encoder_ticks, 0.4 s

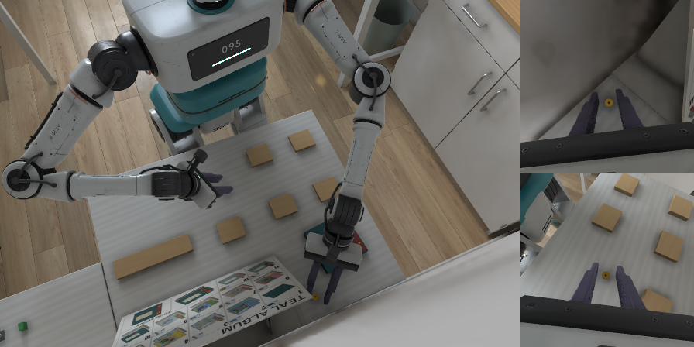R joints 28 64 -51 132 -97 66 -44, 280 -122 41, -8 55 -83, 99 15 0, 36. L joints 81 5 -104 53 -90 33 2, 673 -71 40, 43 -47 -77, -73 -68 0, 36. Torso joints 340. Base. Camera 681 -284 1024, -34 25 -90, 54 84 3
2365,2775,1471,3554,942,2798,1542,36,2965,2108,864,2648,1025,2420,2071,36,340,0,0,2048

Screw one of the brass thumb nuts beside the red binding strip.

2365,2775,1471,3553,942,2799,1542,36,2942,2096,866,2620,1027,2409,2052,36,340,0,0,2048
